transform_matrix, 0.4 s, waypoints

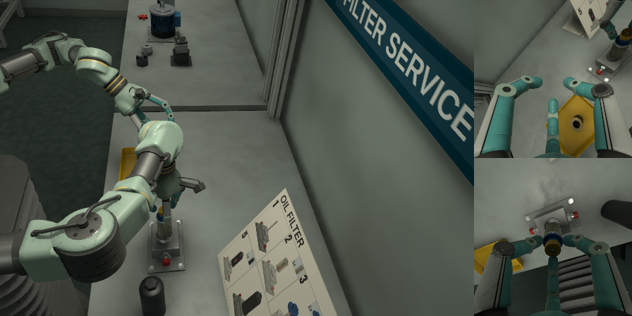R 524 10 162, -1 0 -100, -80 -60 1, 38, tips 0 -27 146, 23 13 147, -23 14 147. L 533 227 251, 68 -30 -67, -41 -91 0, 40, tips 0 28 147, 25 -14 147, -24 -14 146. Base. Camera 521 -607 931, 20 70 -68, 98 -19 10
right matrix: 0.600 -0.800 -0.013 0.524 -0.800 -0.600 0.002 0.010 -0.009 0.009 -1.000 0.162; gripper: 0.038; thumb: 0.000 -0.027 0.146; index: 0.023 0.013 0.147; middle: -0.023 0.014 0.147
left matrix: 0.611 -0.407 0.679 0.533 -0.271 -0.913 -0.304 0.227 0.744 0.001 -0.668 0.251; gripper: 0.040; thumb: 0.000 0.028 0.147; index: 0.025 -0.014 0.147; middle: -0.024 -0.014 0.146
base: 0.000 0.000 0.000

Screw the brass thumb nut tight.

right matrix: 0.997 0.077 -0.014 0.523 0.077 -0.997 0.002 0.010 -0.014 -0.003 -1.000 0.162; gripper: 0.037; thumb: 0.000 -0.026 0.146
left gripper: 0.041; index: 0.026 -0.015 0.147; middle: -0.025 -0.014 0.146
